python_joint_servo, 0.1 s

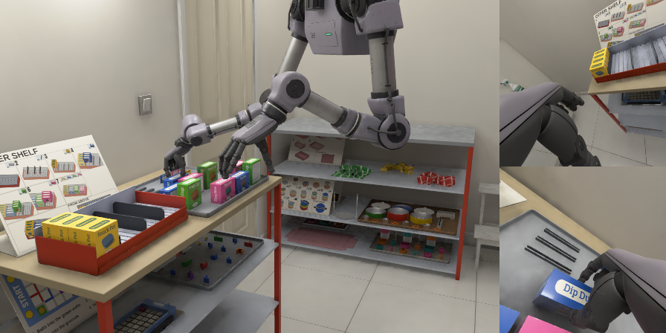R joints 12 13 62 -13 -53 52, 494 -448 68, -8 6 -99, 67 -73 -10, 24, tips 14 19 124, 23 72 126, 5 44 67, -12 41 58, -27 38 54. L joints -13 3 133 2 -82 2, 380 280 268, 0 0 -100, -100 0 0, 96, tips 15 12 123, 26 -105 124, 5 -106 125, -16 -106 122, -40 -102 103. Torso joints 737. Base. Camera 637 1354 558, -23 -94 -25, -97 24 -1
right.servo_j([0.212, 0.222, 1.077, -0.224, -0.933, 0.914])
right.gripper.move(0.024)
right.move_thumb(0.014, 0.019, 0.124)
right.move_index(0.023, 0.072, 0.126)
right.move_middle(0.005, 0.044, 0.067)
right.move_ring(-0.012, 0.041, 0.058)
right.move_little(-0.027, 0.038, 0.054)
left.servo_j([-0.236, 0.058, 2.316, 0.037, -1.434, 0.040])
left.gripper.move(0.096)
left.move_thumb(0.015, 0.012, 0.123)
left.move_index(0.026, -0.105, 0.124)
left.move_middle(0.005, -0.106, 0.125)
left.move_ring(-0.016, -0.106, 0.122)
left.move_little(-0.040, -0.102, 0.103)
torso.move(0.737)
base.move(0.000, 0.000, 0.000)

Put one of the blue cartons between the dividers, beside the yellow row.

right.servo_j([0.213, 0.221, 1.074, -0.224, -0.932, 0.913])
right.gripper.move(0.009)
right.move_thumb(0.017, 0.035, 0.121)
right.move_index(0.022, 0.056, 0.122)
right.move_middle(0.005, 0.044, 0.064)
right.move_ring(-0.012, 0.042, 0.056)
right.move_little(-0.027, 0.038, 0.053)
left.servo_j([-0.236, 0.059, 2.316, 0.038, -1.434, 0.041])
